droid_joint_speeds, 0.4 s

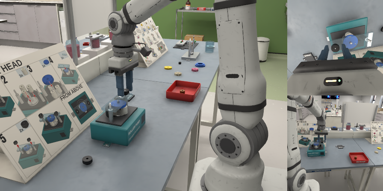R joints 25 4 116 0 60 167, 427 -169 129, -1 0 -100, 19 98 0, 43. Torso joints 391. Camera 103 647 484, 28 -88 -39, -95 -30 -1

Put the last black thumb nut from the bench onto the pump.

[-0.03, -0.06, -0.06, 0.00, 0.11, -0.05, 0.61, 0.000]
